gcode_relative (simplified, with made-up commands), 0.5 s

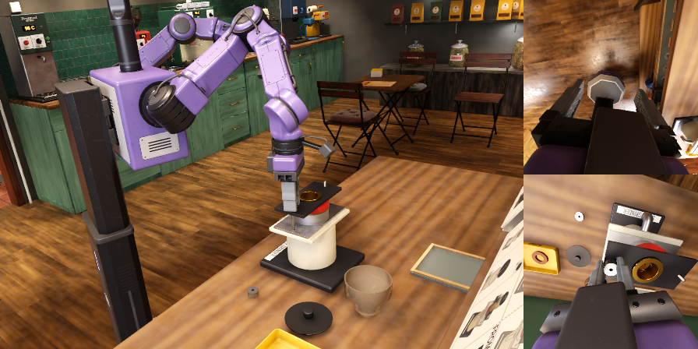R 201 -567 203, 0 0 -100, 73 68 0, 23. L 586 35 253, 0 0 -100, 0 -100 0, 94. Base. Camera -286 -1295 633, 46 80 -38, 85 -52 -8

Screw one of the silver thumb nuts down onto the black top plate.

T1 G91 G1 X0.0 Y0.0 Z0.0 A0.0 B0.0 C38.6 S37.1
